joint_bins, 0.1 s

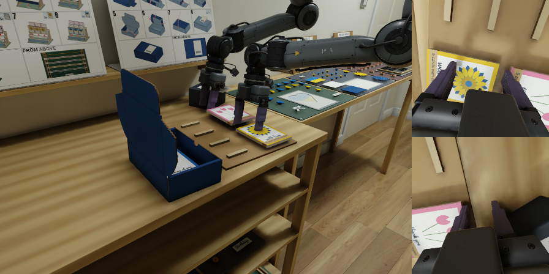R joints -34 -3 20 111 -26 -64 10, 249 -330 45, 21 -2 -98, -5 -100 1, 40. L joints 15 -1 -77 79 -15 -87 89, 260 -111 49, 21 11 -97, -3 -99 -12, 83. Torso joints 688. Base. Camera 913 476 423, -57 -69 -44, -78 62 3

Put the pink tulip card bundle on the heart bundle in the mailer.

134 127 126 132 127 119 130 113 127 130 137 134 125 123 122 229 128 128 128 128
